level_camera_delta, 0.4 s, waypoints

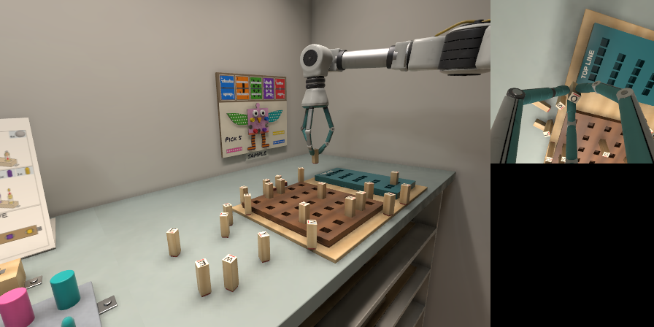R 227 149 780, 0 100 0, 41 0 -91, 13, tips 0 -12 198, 13 6 199, -12 6 200. Base. Camera 258, -1 23 97, 100 5 0

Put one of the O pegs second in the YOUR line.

R552483476499587500487t500500500i494499498m506499498 B500500500
